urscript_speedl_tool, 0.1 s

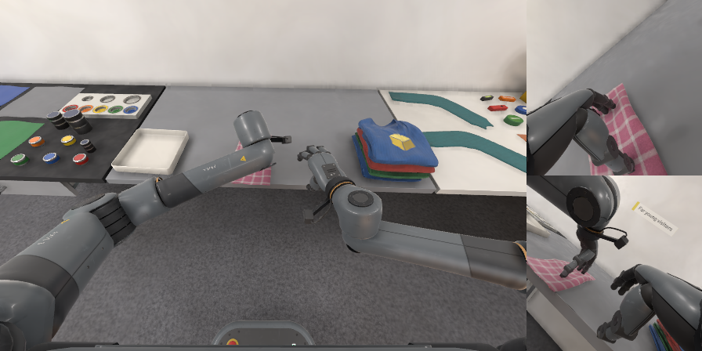R 124 452 393, -12 82 56, -18 -57 80, 68, tips 17 4 124, 27 88 125, 6 89 125, -16 89 121. L -21 499 508, -2 100 2, 7 2 -100, 94, tips 18 6 122, 29 -104 124, 6 -105 124, -18 -105 121. Base. Head 0 50. Camera 1294, 0 77 64, 100 0 0

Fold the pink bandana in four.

speedl(in_tool([0.000, 0.000, 0.000, 0.00, 0.00, 0.00]), a=5) # right
rq_move(74) # right
set_thumb([0.000, 0.000, 0.000]) # right
set_index([0.000, 0.000, 0.000]) # right
set_middle([0.000, 0.000, 0.000]) # right
set_ring([0.000, 0.000, 0.000]) # right
speedl(in_tool([-0.004, 0.045, 0.000, 0.00, 0.00, 0.00]), a=5) # left
rq_move(7) # left
set_thumb([0.000, 0.000, 0.000]) # left
set_index([0.000, 0.000, 0.000]) # left
set_middle([0.000, 0.000, 0.000]) # left
set_ring([0.000, 0.000, 0.000]) # left
set_base([0.000, 0.000, 0.00])
set_head([0.00, 0.00])
